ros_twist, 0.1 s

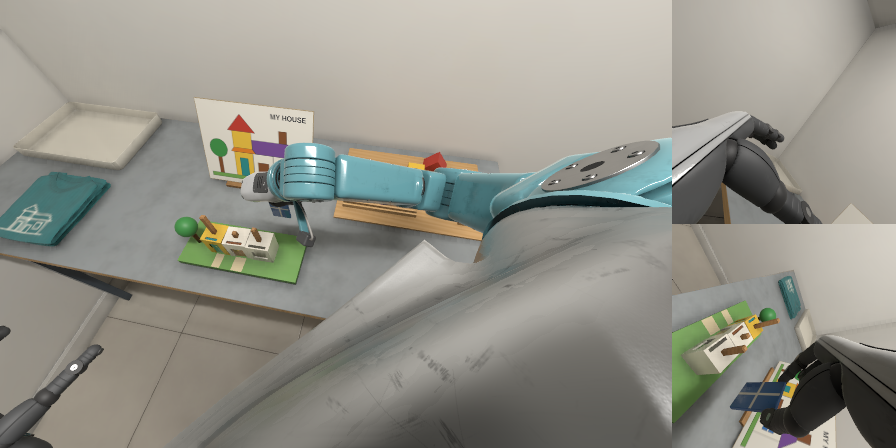R 435 -146 215, 32 -34 -88, 75 66 2, 22, tips 16 20 124, 16 71 125, 7 44 63. L 366 231 277, 69 -73 -1, -71 -66 -25, 96, tips 15 12 123, 21 -106 124, 4 -106 125. Base. Head -38 58. Camera 99 -43 642, 42 -33 -85, -62 -79 0

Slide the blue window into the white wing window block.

right_twist: {linear: {x: 0.002, y: 0.227, z: -0.003}, angular: {x: 0.05, y: 0.06, z: 0.08}}
right_gripper: {position: 0.008}
right_thumb: {thumb_x: 0.000, thumb_y: 0.000, thumb_z: 0.000}
right_index: {index_x: 0.000, index_y: 0.000, index_z: 0.000}
right_middle: {middle_x: 0.000, middle_y: 0.000, middle_z: 0.000}
left_twist: {linear: {x: 0.000, y: 0.000, z: 0.000}, angular: {x: 0.00, y: 0.00, z: 0.00}}
left_gripper: {position: 0.096}
left_thumb: {thumb_x: 0.000, thumb_y: 0.000, thumb_z: 0.000}
left_index: {index_x: 0.000, index_y: 0.000, index_z: 0.000}
left_middle: {middle_x: 0.000, middle_y: 0.000, middle_z: 0.000}
cmd_vel: {linear: {x: 0.000, y: 0.000}, angular: {z: 0.00}}
head: {pan: 0.00, tilt: 0.00}
